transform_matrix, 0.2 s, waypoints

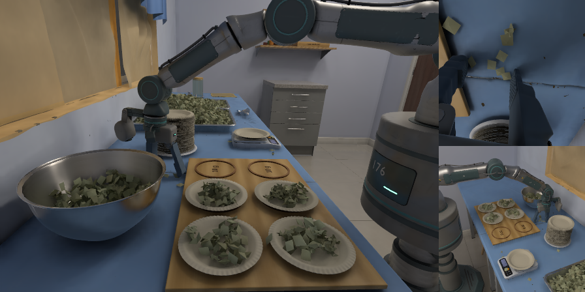R 770 -172 12, 6 -2 -100, 96 -28 6, 76. Base. Camera 617 531 342, -6 -94 -33, -100 5 3
matrix: 0.285 0.957 0.058 0.770 0.958 -0.285 -0.016 -0.172 0.001 0.060 -0.998 0.012; gripper: 0.076
base: 0.000 0.000 0.000

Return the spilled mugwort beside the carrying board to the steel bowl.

matrix: 0.285 0.948 0.140 0.767 0.958 -0.282 -0.040 -0.170 0.002 0.145 -0.989 0.011; gripper: 0.058
